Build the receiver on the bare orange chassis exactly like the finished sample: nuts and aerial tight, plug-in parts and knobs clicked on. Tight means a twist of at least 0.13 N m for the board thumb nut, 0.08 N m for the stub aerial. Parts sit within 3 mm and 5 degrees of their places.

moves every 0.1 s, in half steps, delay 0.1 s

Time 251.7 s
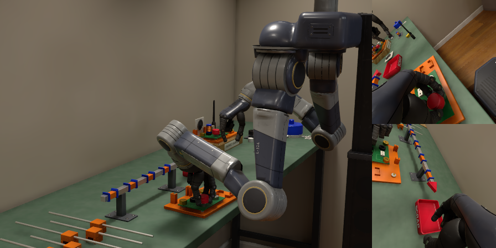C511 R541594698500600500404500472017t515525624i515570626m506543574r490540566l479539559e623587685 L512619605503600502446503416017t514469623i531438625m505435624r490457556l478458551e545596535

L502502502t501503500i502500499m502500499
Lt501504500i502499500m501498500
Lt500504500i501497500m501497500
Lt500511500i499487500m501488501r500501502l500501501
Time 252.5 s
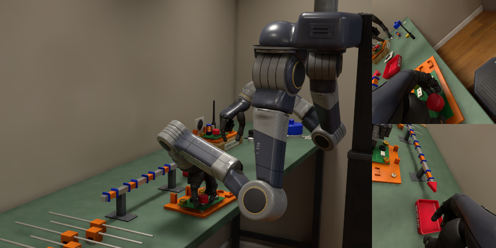C511 R541594698500600500404500472017t515525624i515570626m506543574r490540566l479539559e623587685 L512619605503600502446503416045t515483624i528425625m507422625r490459560l478460555e545596536

L504482501500502500500r500501505l501501503
L505462505r500500502
L502444526r500500501
L497434552r500500501l500499501
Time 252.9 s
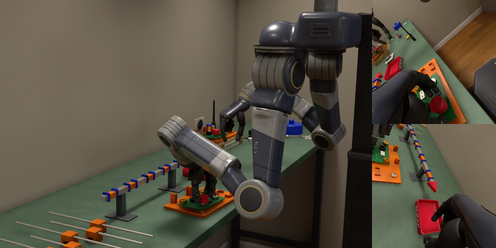C511 R541594698500600500404500472017t515525624i515570626m506543574r490540566l479539559e623587685 L513613606503600502445503416043t515482624i524425625m506424625r490460565l479462558e538594535

L495442577500492500500
L494460593500480500500
L496474601500470500500l500500501
L496480601500464500500
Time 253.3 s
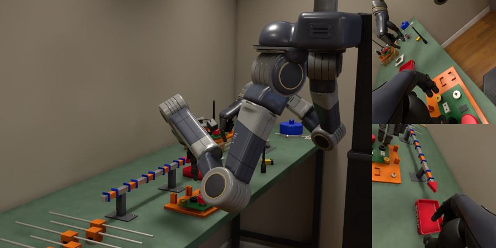C511 R540594698500600500404500472017t515525624i515570626m506543574r490540566l479539559e623587685 L512602624503600501453502412043t515482624i524425625m506424625r490460566l479461559e519588542

L495482599500462502500e449476554
L493484600500462502500
L491486600500462502500
L491484600500462502500
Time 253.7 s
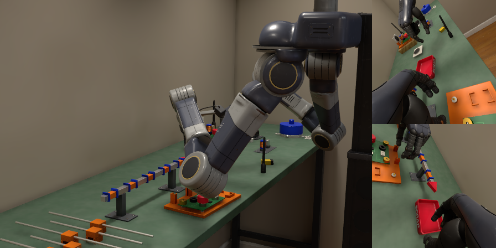C511 R541594698500600500404500472017t515525624i515570626m506543574r490540566l479539559e623587685 L511598647502600500479501402043t515482624i524425625m506424625r490460566l478461560e508582557

L493484600500462502500
L493484600500462502500
L491484600500462502500
L491484598500462502500
